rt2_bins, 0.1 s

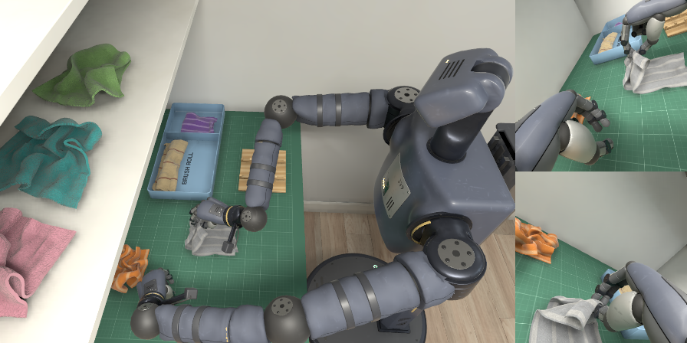R 633 -29 862, 40 -16 -90, 84 -34 43, 0, tips 15 41 123, 23 56 124, 7 57 125, -10 43 56, -22 42 51. L 687 172 851, -12 -22 -97, -47 87 -14, 16, tips 15 -31 125, 24 -62 125, 6 -62 125, -10 -40 66, -21 -39 59. Base. Camera 427 546 1840, 3 -63 -78, -100 -5 0

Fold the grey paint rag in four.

0 125 128 127 127 126 128 255 128 128 128 128 128 128 128 128 128 128 128 128 128 128 128 128 128 128 128 128 128 210 128 128 128 128 128 128 128 128 128 128 128 128 128 128 128 128 128 128
